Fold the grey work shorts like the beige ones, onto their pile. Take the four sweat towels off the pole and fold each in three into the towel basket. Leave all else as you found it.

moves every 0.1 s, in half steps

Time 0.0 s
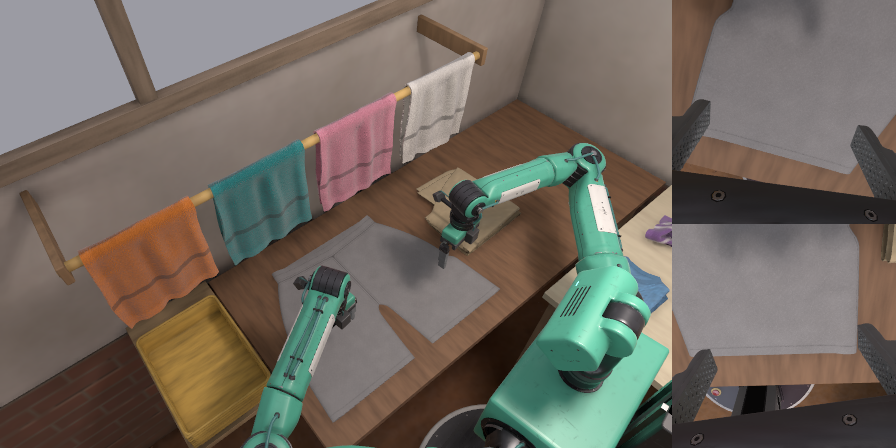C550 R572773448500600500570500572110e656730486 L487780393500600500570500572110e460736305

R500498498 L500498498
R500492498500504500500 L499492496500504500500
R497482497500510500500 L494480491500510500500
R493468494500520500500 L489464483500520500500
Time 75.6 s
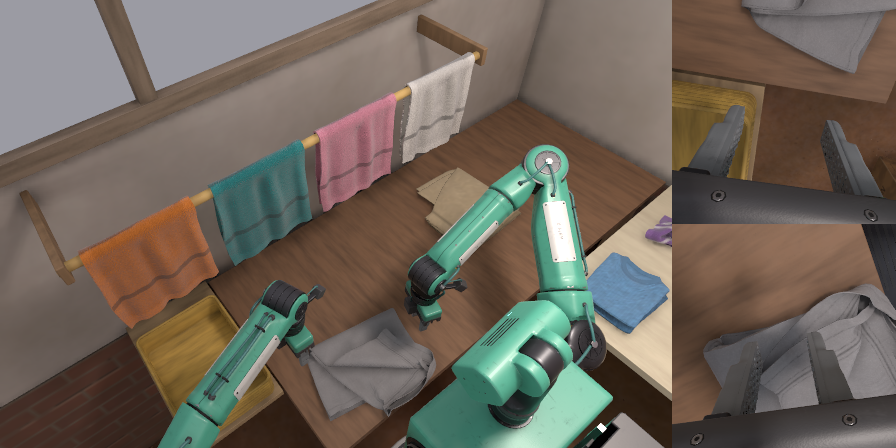C550 R543792405500600500531500405035e615703455 L465764373500600500560500420060e422717292

R455528499500524500500
R455528501500524502500
R457528501500524502500
R457530499500524500500e446510497
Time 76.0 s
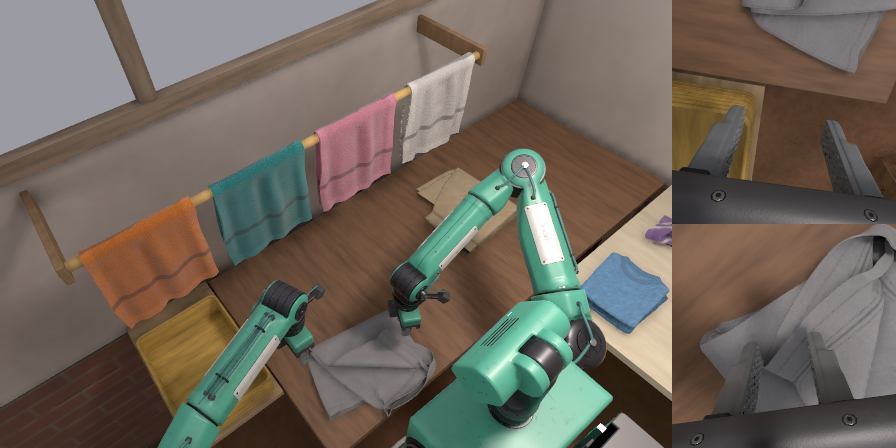C550 R533799405501600500513500401035e603705455 L465764373500600500560500420060e422717292

R457532499500522500500e446510495
R463536500502520502500
R475538501502518502500
R490536500
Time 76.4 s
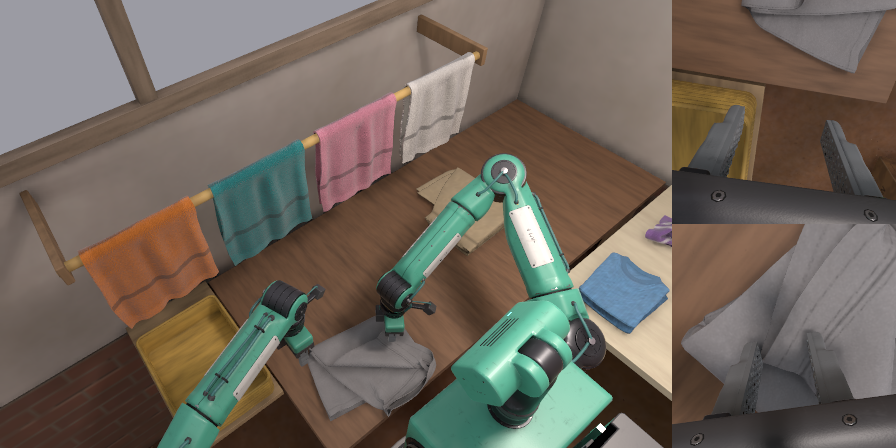C550 R526807405500600500499500400035e593708454 L465764373500600500560500420060e422717292

R498528500500504500500
R502516500
hold
hold
hold
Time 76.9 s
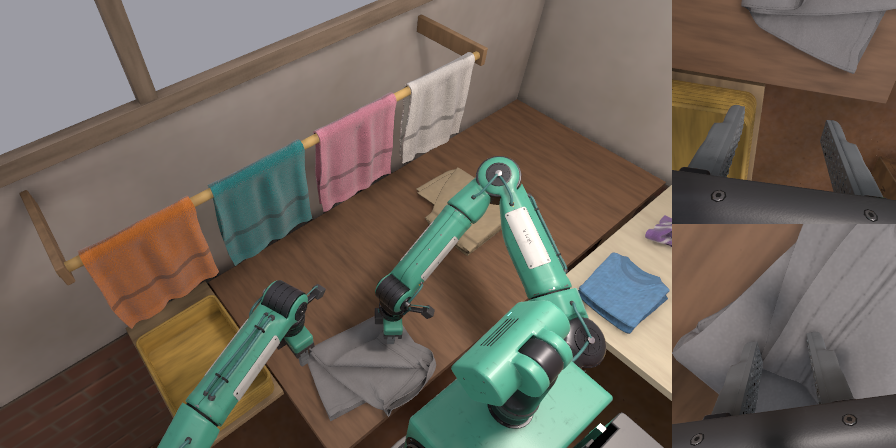C550 R526810406500600500499500400035e591710455 L465764373500600500560500420060e422717292

hold
R497498495
R494498491
R491500486500500502500
R491500486
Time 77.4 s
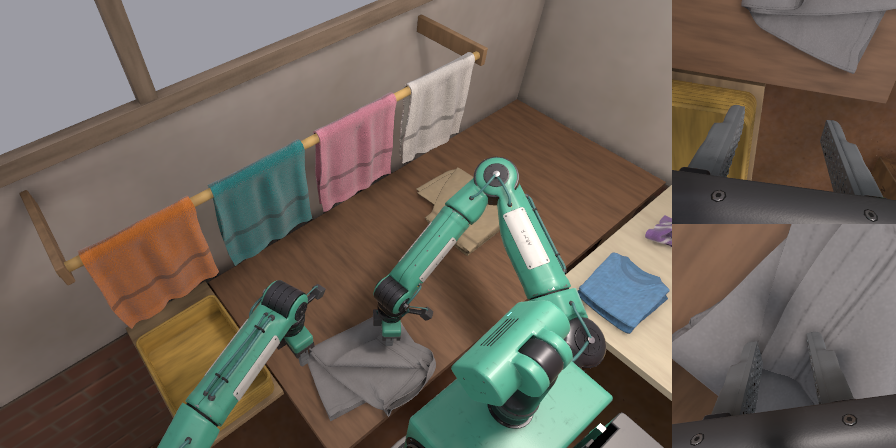C550 R524810404500600500498500400035e589710454 L465764373500600500560500420060e422717292

R494502491
R497502495
R500506498
R500506498
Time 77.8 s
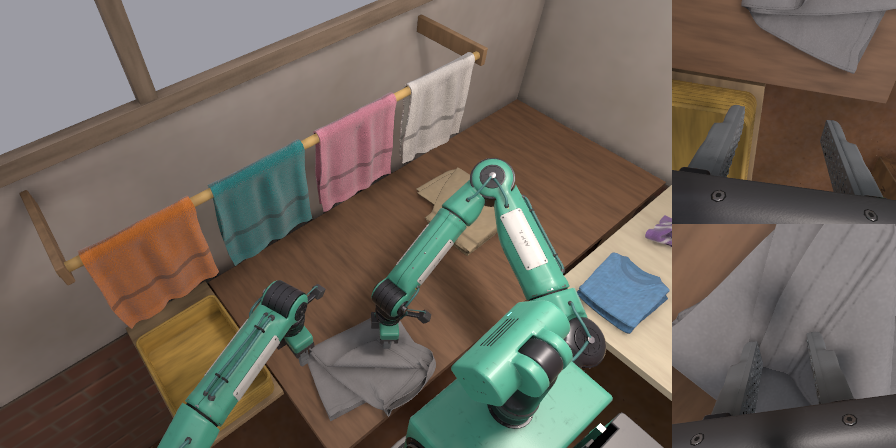C550 R523811403500600500499500400035e587711454 L465764373500600500560500420060e422717292

R502504498
R502500498500500500497
R502500500500500500509
R502500500
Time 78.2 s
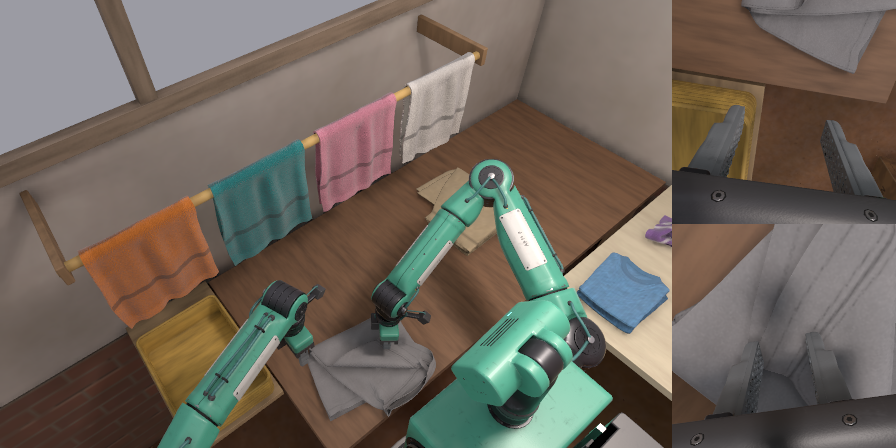C550 R523811403500600500499500400034e586711454 L465764373500600500560500420060e422717292

hold
hold
hold
hold
R504498499
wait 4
R502500500
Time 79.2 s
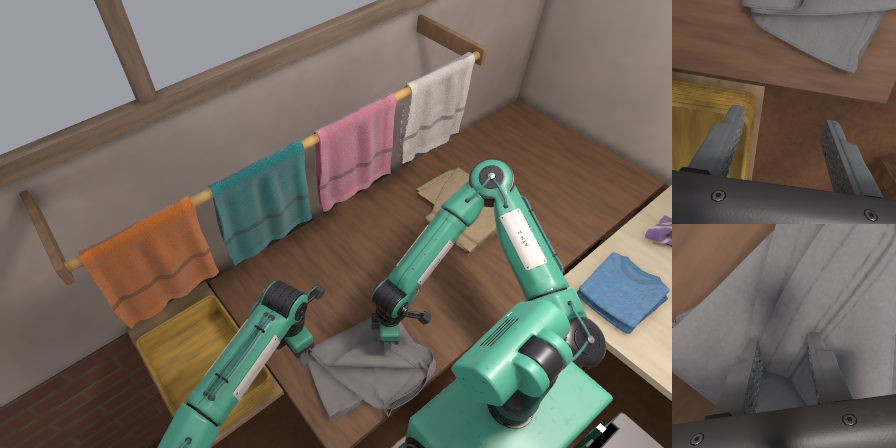C550 R523812403500600500499500400034e587711454 L465764373500600500560500420060e422717292

R502502500
hold
R502502500
hold
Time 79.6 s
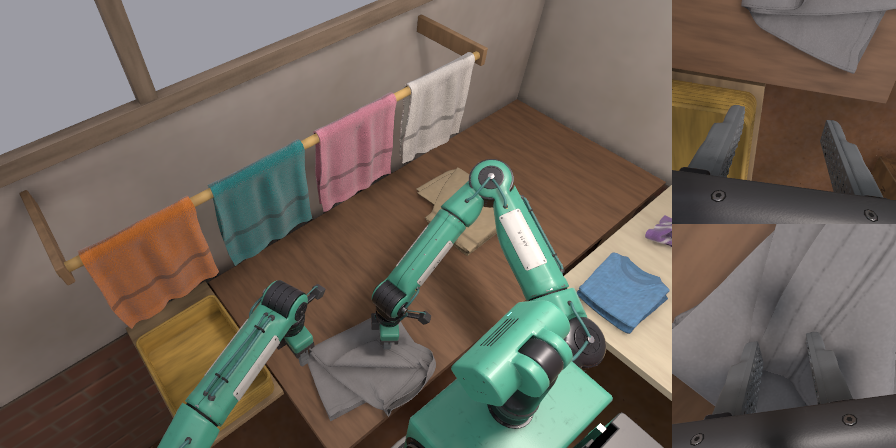C550 R523812403500600500499500400034e587712454 L465764373500600500560500420060e422717292

R502502498
R502502498
hold
R502502500
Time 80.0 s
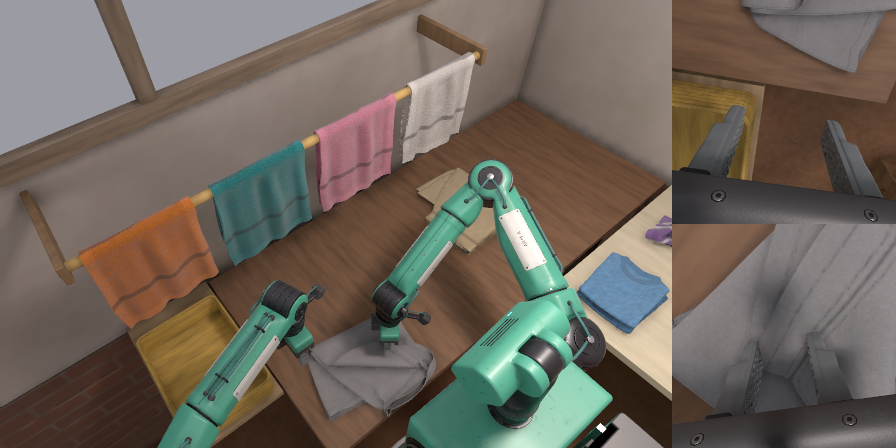C550 R523813403500600500499500400034e586712454 L465764373500600500560500420060e422717292

R502500498500500500493
R501500494
R502500492500500500494
R502500492
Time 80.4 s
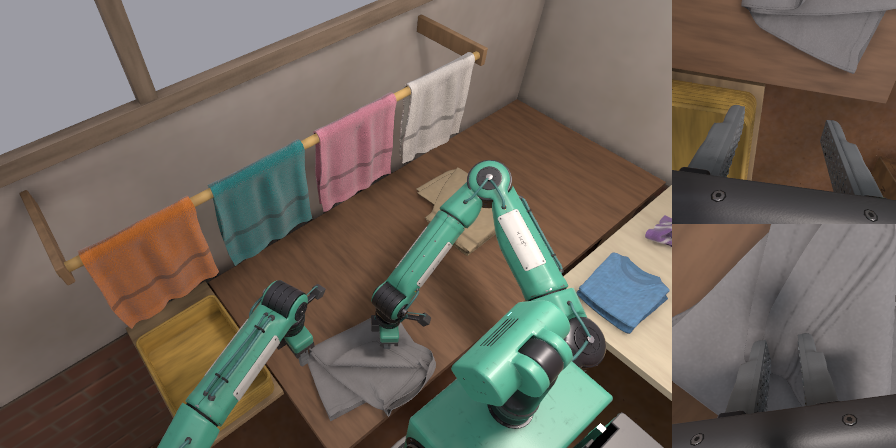C550 R523813402500600500498500400022e586712454 L465764373500600500560500420060e422717292

R502500492500500502493
R502502492
R502502492500500500495
R502500492
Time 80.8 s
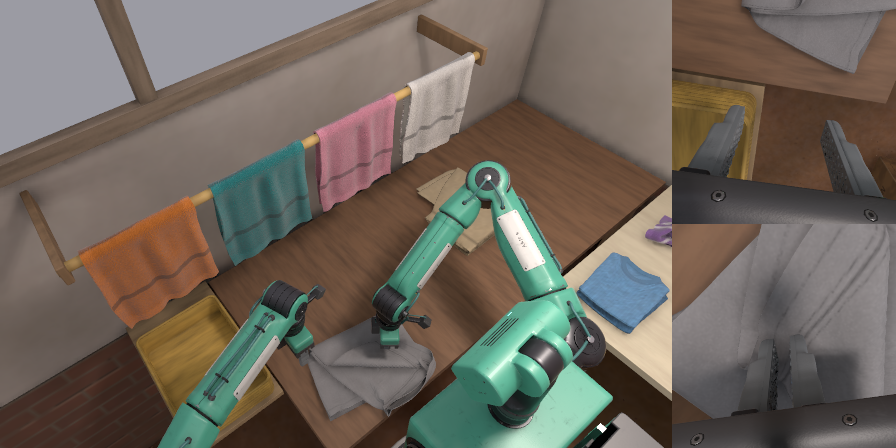C550 R523813400500600500499500400010e585712454 L465764373500600500560500420060e422717292

R501500494500500500495
R504500493500500500495
R503500495
hold
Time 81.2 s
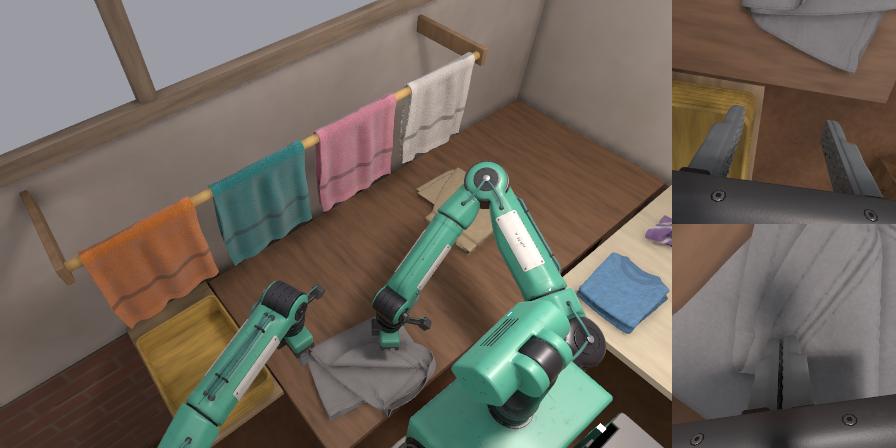C550 R523813399500600500498500400001e584712453 L465764373500600500560500420060e422717292

R502502498
hold
hold
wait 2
R501494496
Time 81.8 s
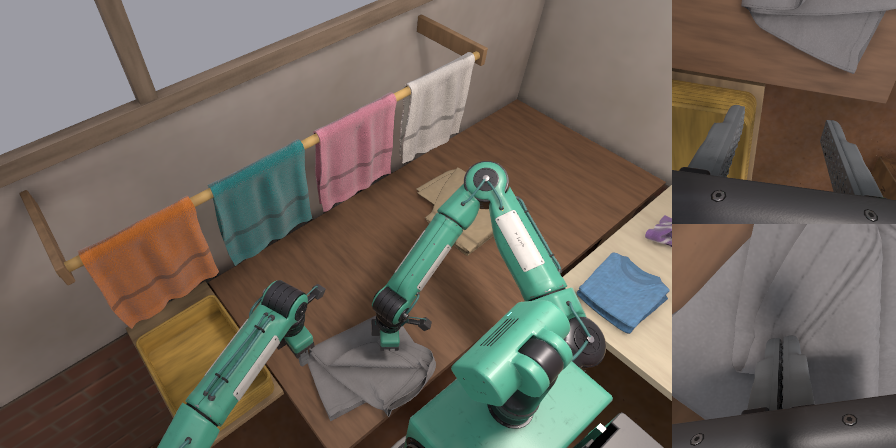C550 R523813399500600500498500400001e584712453 L465764373500600500560500420060e422717292

R502490492
R503484488
R503480486
R501476486
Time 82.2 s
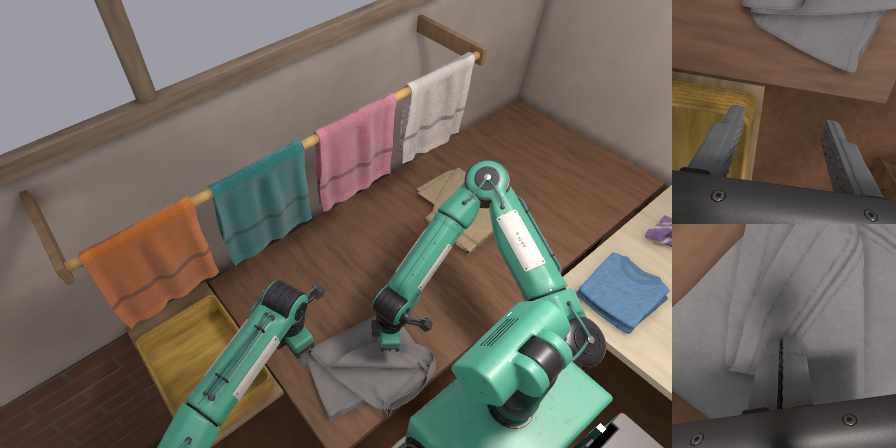C550 R523810397500600500499500400001e583711453 L465764373500600500560500420060e422717292

R501478486500500500495
R503482488
R502486492
R501492496
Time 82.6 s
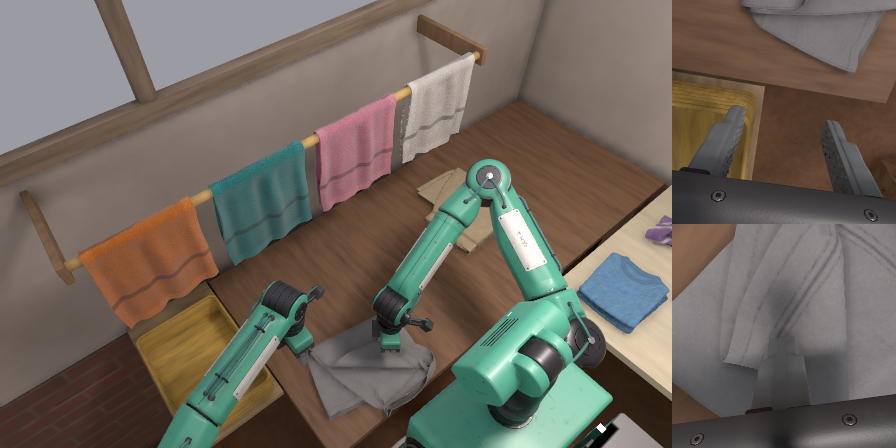C550 R523807395500600500498500400000e583709452 L465764373500600500560500420060e422717292

hold
hold
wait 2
R503496505500498500510 L505490503505496497503
R504494509500496500509 L508478510510494492507
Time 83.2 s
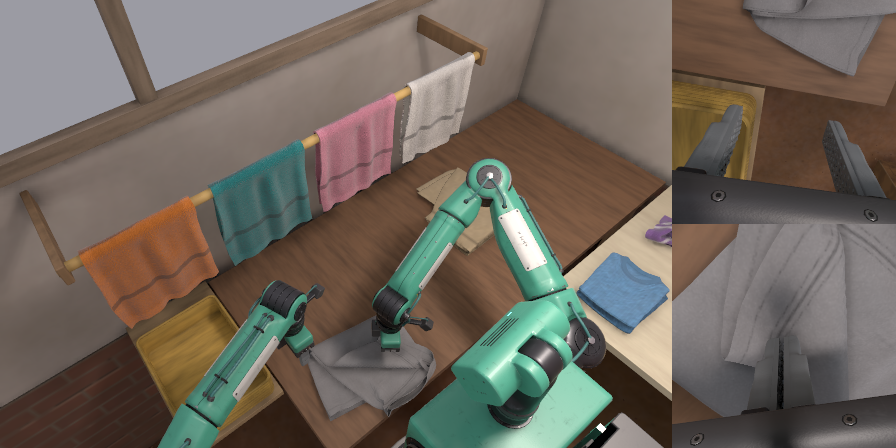C550 R523806395500600500500500400009e583708452 L466763373502600502561501421067e422717292

R507494516500492500500 L511466517517492485500
R508492520500488500506 L514460521523490480505
R507492524500488500500 L515456524525488479500
R507492524500488500506 L515454524527488479506
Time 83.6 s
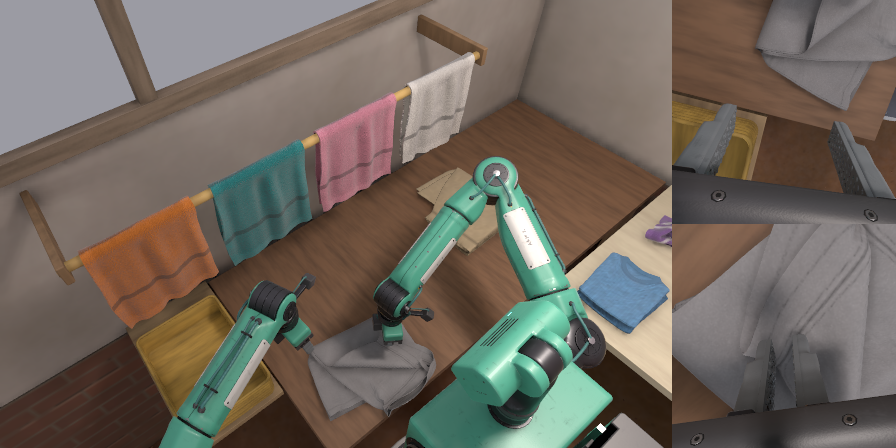C550 R524805400500600500507500400019e588709453 L468754378514597519568505426078e421719287

R507492524500488500500 L515454524527488481500
R508492522500488500505 L515454524525488481504e499506475
R507490524500488500500 L513452523525488479500e501506478
R507492524500488500506 L513452523525490479505e499510477
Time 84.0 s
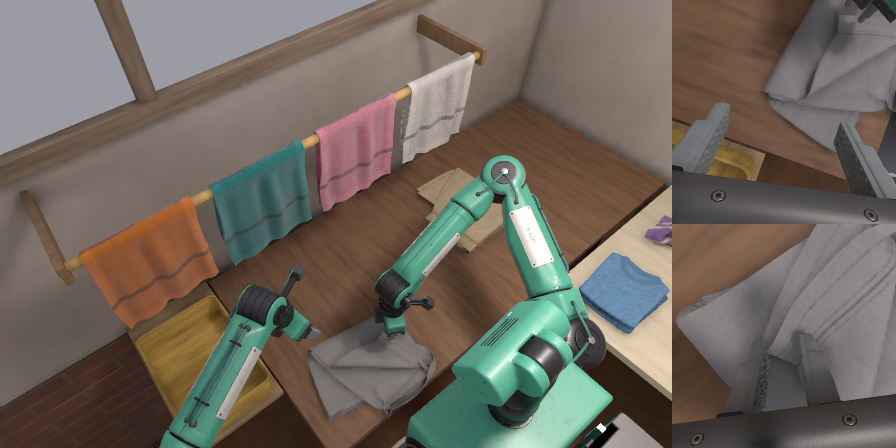C550 R525803405500600500517500401030e593709455 L470744383526589539575507434087e421721281

R507492524500488500500 L513452523525490479500
R508492522500488500505 L513454523525488481505
R506490522500488500500 L513452523527488479500
R505490524500488500506 L513452523527488479506
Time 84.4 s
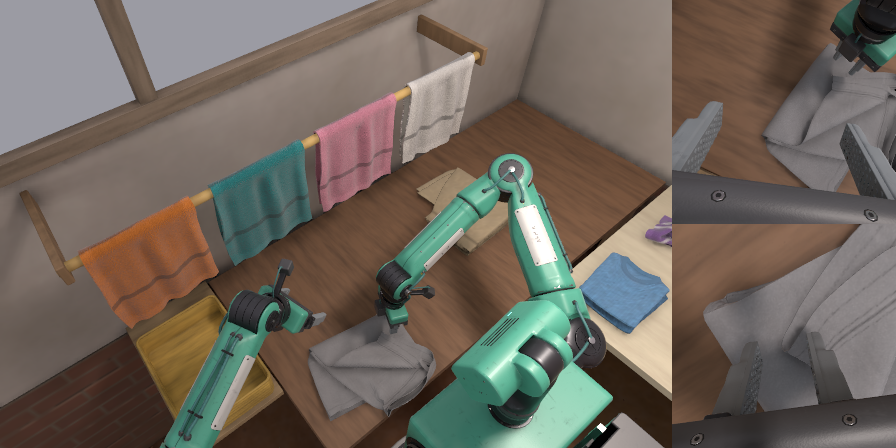C550 R526802410500600499525499403041e597710457 L472735388534575557581507442098e421723277

R507492524500488500500 L511450523525488479500
R507492524500488500505 L511450523525488481504
R508492522500488500500 L511448523527488479500e501506484
R508492522502486500506e518498502 L512450521527490479506
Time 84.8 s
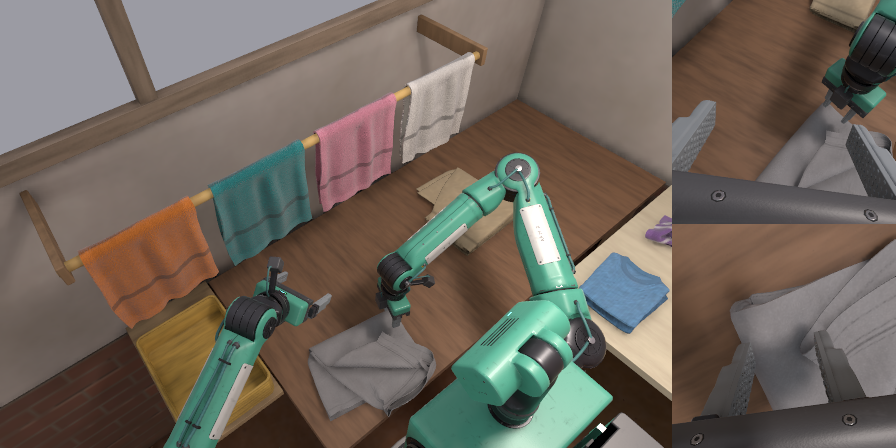C550 R527800415500600499534499406052e602711458 L474724393538558572587505451108e421725274

R507492524502488500500e518498502 L512450519525490481500
R507492524500488500503e518502504 L510450521525488481500
R506492520500490500500 L508458518520490484500
R505494513500494500500 L508470512515494487500
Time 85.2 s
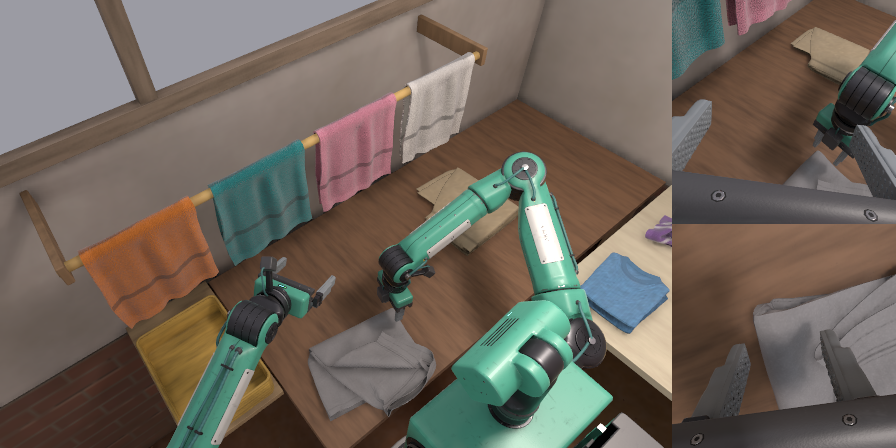C550 R528799420500600500542500409055e606711458 L476715397539541583590501457108e421725272

R503496505500496500500
L502494500
L502498498502500500500
hold
